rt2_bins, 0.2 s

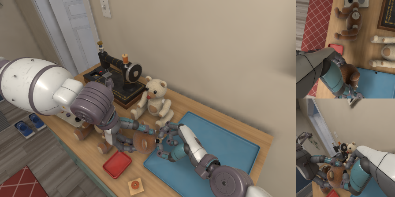R 641 107 159, -33 81 -48, 85 48 21, 6, tips 24 39 133, 27 76 135, 9 54 85. L 616 163 155, 58 -53 -62, 39 -48 78, 77, tips 21 -8 153, 30 -106 155, 7 -106 155. Base. Camera 385 -106 678, 53 50 -69, 64 -76 -6

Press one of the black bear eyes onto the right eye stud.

0 130 123 132 133 130 125 243 128 128 128 128 128 128 128 129 131 128 128 128 128 128 128 121 128 128 128 128 128 128 128 128 128 128 128 128
